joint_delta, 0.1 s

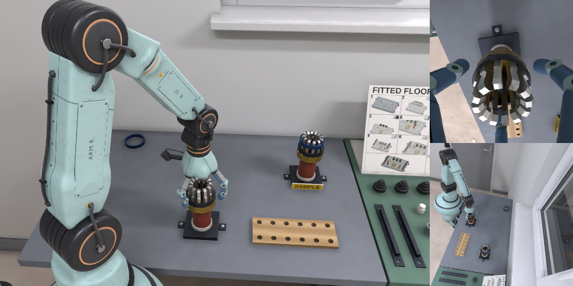R joints 39 8 134 6 34 -4, 259 -206 1006, 1 0 -100, 77 -64 0, 96, tips 0 -56 147, 48 28 147, -49 28 147. Torso joints 314. Base. Camera -472 -295 1755, 78 5 -62, 6 -100 -1

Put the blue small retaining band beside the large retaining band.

R502465485494549506501t500500500i500500500m500500500 B500500500
